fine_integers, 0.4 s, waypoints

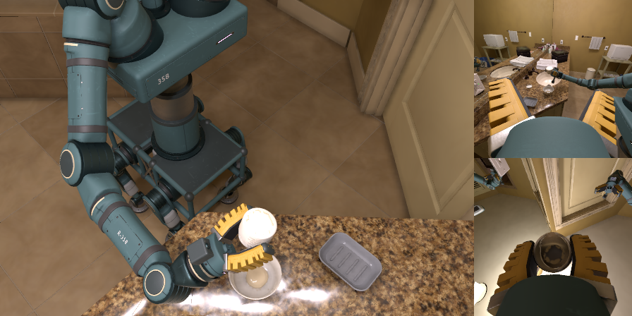R 654 -301 238, 39 74 55, -89 47 0, 49. L 542 196 470, 19 -98 -7, -98 -18 -11, 87. Camera 834 -550 890, -39 42 -82, 72 70 2
65385,-30132,23796,-5322,8809,9943,4936,54163,19552,46970,13557,-12509,13806,8696

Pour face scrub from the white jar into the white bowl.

65274,-30127,44800,-5441,8941,9894,4046,54013,19516,47015,13548,-12517,13811,8702
